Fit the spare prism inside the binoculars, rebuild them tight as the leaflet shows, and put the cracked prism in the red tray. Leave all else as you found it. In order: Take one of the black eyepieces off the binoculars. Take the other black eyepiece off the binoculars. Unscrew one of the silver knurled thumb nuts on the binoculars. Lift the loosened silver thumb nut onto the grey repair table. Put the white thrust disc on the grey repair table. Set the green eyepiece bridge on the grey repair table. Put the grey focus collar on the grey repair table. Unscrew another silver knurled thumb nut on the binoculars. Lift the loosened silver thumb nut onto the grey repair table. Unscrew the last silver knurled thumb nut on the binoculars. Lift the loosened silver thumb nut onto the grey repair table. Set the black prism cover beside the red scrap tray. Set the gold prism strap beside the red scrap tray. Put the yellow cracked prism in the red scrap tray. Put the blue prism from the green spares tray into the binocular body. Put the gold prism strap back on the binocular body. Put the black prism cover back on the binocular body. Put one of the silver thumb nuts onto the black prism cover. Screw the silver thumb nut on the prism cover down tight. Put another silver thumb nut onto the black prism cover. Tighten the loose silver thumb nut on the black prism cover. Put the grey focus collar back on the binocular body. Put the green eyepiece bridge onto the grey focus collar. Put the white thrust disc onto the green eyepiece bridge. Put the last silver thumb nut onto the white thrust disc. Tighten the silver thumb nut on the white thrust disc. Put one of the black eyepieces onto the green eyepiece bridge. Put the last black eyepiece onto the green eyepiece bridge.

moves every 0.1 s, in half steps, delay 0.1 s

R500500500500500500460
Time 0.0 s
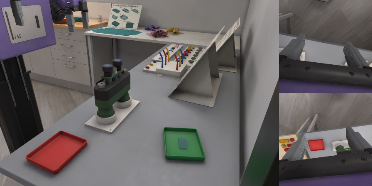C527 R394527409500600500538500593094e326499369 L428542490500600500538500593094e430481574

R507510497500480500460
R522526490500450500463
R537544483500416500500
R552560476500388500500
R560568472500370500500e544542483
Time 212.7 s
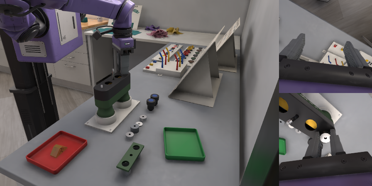C527 R484569426500600500464500593024e427499365 L474542504500600500510500599094e452481585

R498498500500538500500e498494502
R498498500500538500500
R500498500500538500500
R500498500500538500500
R500498500500538500500
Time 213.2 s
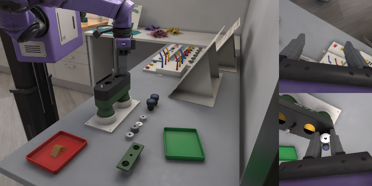C527 R484569426500600500486500599024e427498366 L474542504500600500510500599094e452481585

R500498500500538500504
R500498500500538500500
R500498500500538500500e498494502
R500498500500538500500
R500498500500538500500
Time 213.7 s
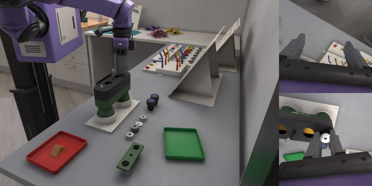C527 R484569426500600500514500599024e427496367 L474542504500600500510500599094e452481585

R500498500500536500500
R500498500500530500500
R500498500500524500500
R500498500500518500500
R500498500500516500500
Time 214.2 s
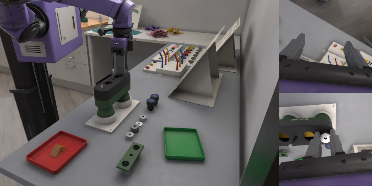C527 R484569426500600500532500595024e427494368 L474542504500600500510500599094e452481585

R500498500500514500500
R500498500500514500500
R500498500500514500500
R500500500500498500500
hold
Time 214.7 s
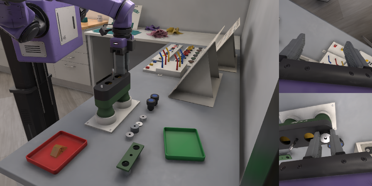C527 R484569426500600500539500592024e427493368 L474542504500600500510500599094e452481585

hold
hold
hold
R500500500500498500519
hold
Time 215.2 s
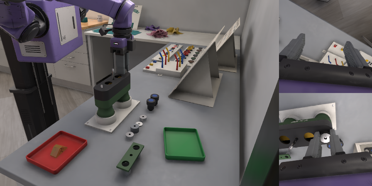C527 R484569426500600500537500593026e427493368 L474542504500600500510500599094e452481585

hold
hold
R498492500500494500500
R498472500500484500500
R501444494500468500500
R504416479500450500500e473498489
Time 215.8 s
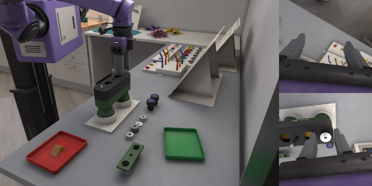C527 R484566426500600500530500595042e426493368 L474542504500600500510500599094e452481585

R507408454500434500500e465512478
R514426416500424500500e459534465
R518454384500420500500e457552457
R522478363498418500500e457562455
R524494353498416500500
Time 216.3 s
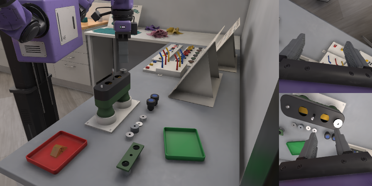C527 R487553411501600501484499599042e418499362 L474542504500600500510500599094e452481585

R524502351498416500500
R522514353498416500500
R522530359498416500500
R518554374498418500500
R515578397498424500500
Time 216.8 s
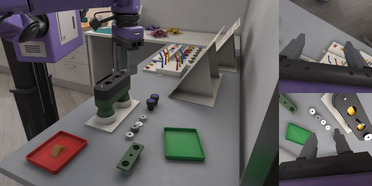C527 R491555387500600501439499579042e413507357 L474542504500600500510500599094e452481585

R511596422498428500500
R507610450498434500500
R504616471498444498500
R501622485498464498500
R501624494498480498500e506530497
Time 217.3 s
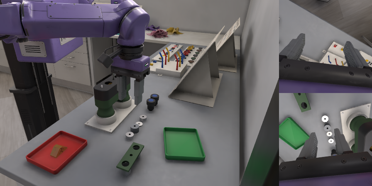C527 R493574374500600501411499545042e411515355 L474542504500600500510500599094e452481585

R500624498e510530498
R500614500
R498596500
R498572500
R498544500
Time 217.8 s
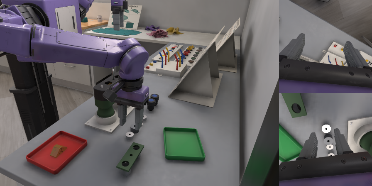C527 R493595374500600500408500540042e414520355 L474542504500600500510500599094e452481585

hold
R500508500
hold
hold
hold
R498514500500502500500
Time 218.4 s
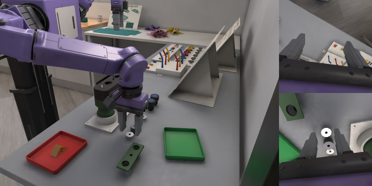C527 R493599374500600500408500540042e414521355 L474542504500600500510500599094e452481585

R496526499
R496532499
R496528499
R498518500
hold
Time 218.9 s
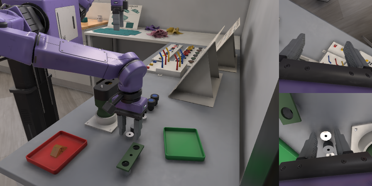C527 R492603374500600500409500541042e415522355 L474542504500600500510500599094e452481585

hold
R500502500
R500502500500500500478
hold
R500500500
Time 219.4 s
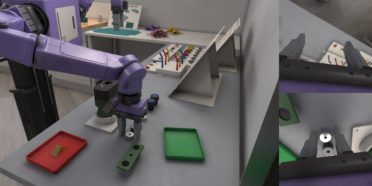C527 R492604374500600500409500541026e415522355 L474542504500600500510500599094e452481585

hold
hold
R500500500500500500494
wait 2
R500476500
R500448500
R500410500
R500382500
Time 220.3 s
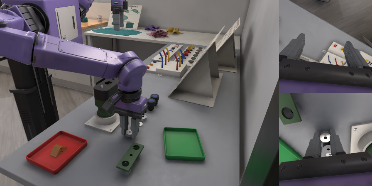C527 R492600374500600500409500541025e414521355 L474542504500600500510500599094e452481585

R500368500500496500500
R498366502500484502500
R496376503500448502500
R493386505500408502500
R484398513500376502500
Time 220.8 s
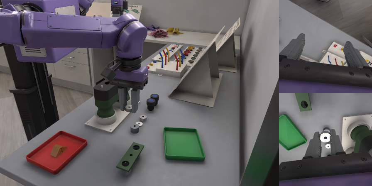C527 R492577374500600500404500529025e410518354 L474542504500600500510500599094e452481585

R476406521500360500500e487498498
R461418532500354500500e479506496
R451430540500352500500e475512495
R440446548500352500500
R433460556500350502500
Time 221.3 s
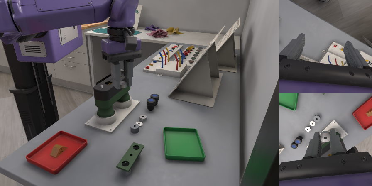C527 R486560379501600500418501442025e407517354 L474542504500600500510500599094e452481585

R428476561500350502500
R426490561500350502500
R431512556500350502500
R440534548500354500500
R460550534500368500500
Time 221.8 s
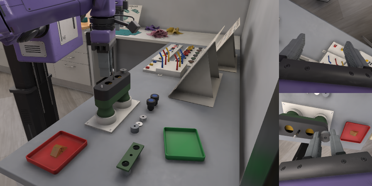C527 R473557389500600500502500400025e401521353 L474542504500600500510500599094e452481585

R478554521500390500500
R490540510500426502500
hold
R498510502
hold
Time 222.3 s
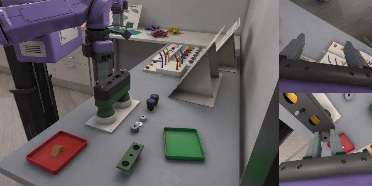C527 R469565393500600500557500418025e397525352 L474542504500600500510500599094e452481585

hold
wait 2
R500502500
R500504500
R500506500
R500508500
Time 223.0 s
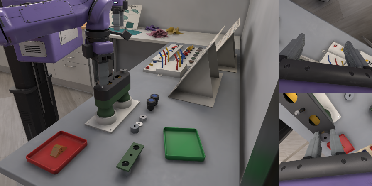C527 R469566393500600500558500419025e397525352 L474542504500600500510500599094e452481585

R500510500
R500510500
R500512500
R500510500
R500510500
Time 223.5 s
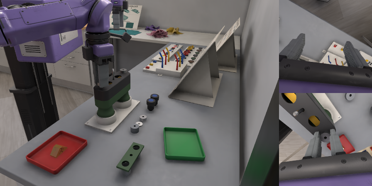C527 R469568393500600500558500419025e397525352 L474542504500600500510500599094e452481585

hold
hold
hold
R500500500500544498500
R500500500500588498500
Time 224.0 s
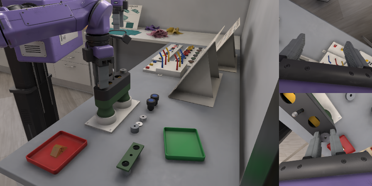C527 R469568393500600500556500417024e397525352 L474542504500600500510500599094e452481585

R500500500500628498500
R500500500500644500500
R500500500500650500500
R500500500500652500500
R500500500500654500500
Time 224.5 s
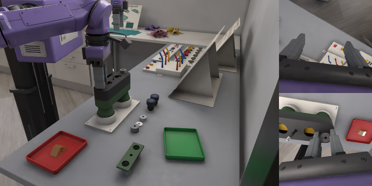C527 R469569393500600500480500402024e396526352 L474542504500600500510500599094e452481585

R500500500500654500500
R500500500500654500500
R500500500500652500500
R500500498500652500500
R500500498500654500500
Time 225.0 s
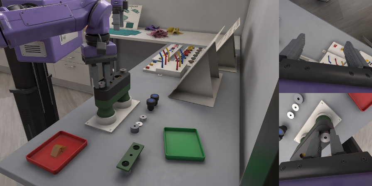C527 R469569393500600500407500464024e396526352 L474542504500600500510500599094e452481585

R500500498500654500500
R500500498500654500500
R500500498500654500500
R500500500500654500500
R500500500500654500500
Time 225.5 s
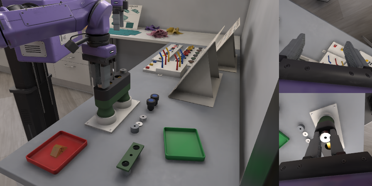C527 R469569393500600500426500568024e396526352 L474542504500600500510500599094e452481585

R500500500500654500500
R500500500500654500500
R500500500500654500500
R500500500500654500500
R500500500500654500500
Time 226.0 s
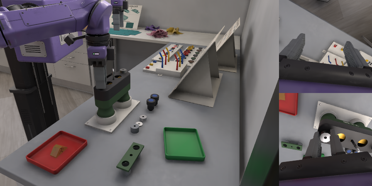C527 R469569393500600500508500600024e396526352 L474542504500600500510500599094e452481585

R500500500500654500500
R500500500500654500500
R500500500500652500500
R500500500500646500500
R500498500500608500500
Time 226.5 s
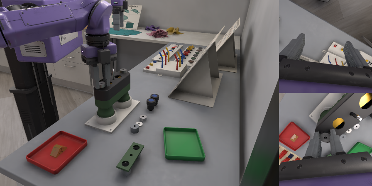C527 R469569393500600500588500547024e396526352 L474542504500600500510500599094e452481585

R500500500500566500510
hold
hold
hold
R500500500500494500500
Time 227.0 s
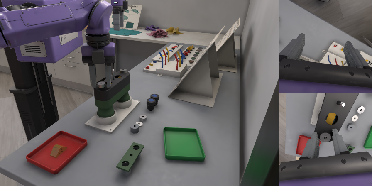C527 R469569393500600500599500510034e396526352 L474542504500600500510500599094e452481585

R500500500500454500500
R500498500500410500500
R500498500500372500500
R498498500500354500500
R498500500500348500500
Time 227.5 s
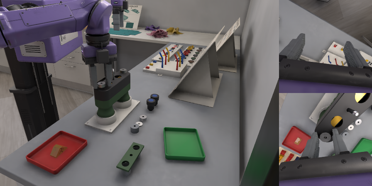C527 R469569393500600500580500560034e396526352 L474542504500600500510500599094e452481585

R500500500500344500500
R500500500500344500500
R500500500500342500500
R500500500500344500500
R500500500500344500500
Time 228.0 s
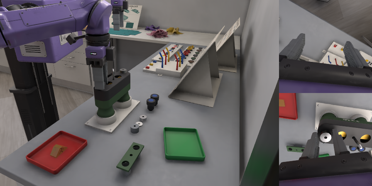C527 R469569393500600500501500600034e396526352 L474542504500600500510500599094e452481585

R500500500500344500500
R500500500500342500500
R500500500500342500500
R500500500500342500500
R500500500500344498500
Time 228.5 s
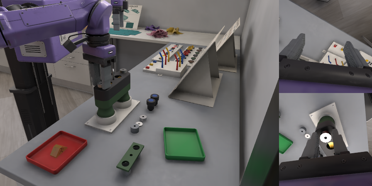C527 R469569393500600500410500543034e396526352 L474542504500600500510500599094e452481585

R500500500500344498500
R500500500500344498500
R500500500500344500500
R500500500500342500500
R500500500500342500500
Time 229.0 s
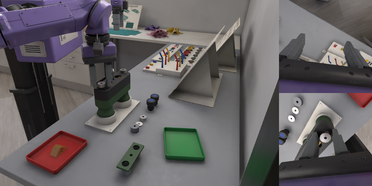C527 R469569393500600500416500445034e396526352 L474542504500600500510500599094e452481585

R500500500500342500500
R500500500500344500500
R500500500500344500500
R500498500500344498500
R500498500500344498500
